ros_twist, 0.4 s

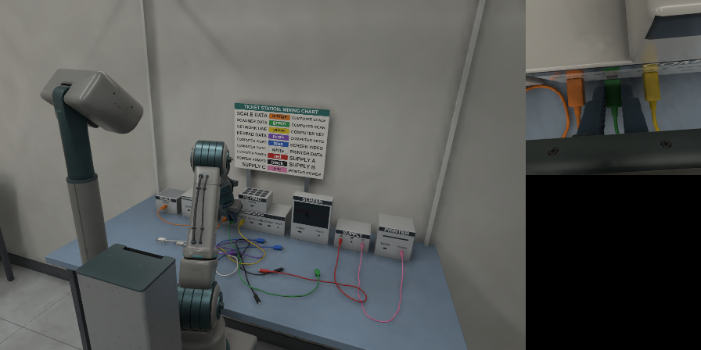R 638 164 52, 47 -1 -88, 0 -100 1, 16. Base. Camera -502 -355 701, 89 30 -33, 33 -94 3

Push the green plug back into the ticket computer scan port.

twist: {linear: {x: 0.010, y: 0.001, z: 0.001}, angular: {x: 0.00, y: 0.00, z: 0.00}}
gripper: {position: 0.000}
cmd_vel: {linear: {x: 0.000, y: 0.000}, angular: {z: 0.000}}
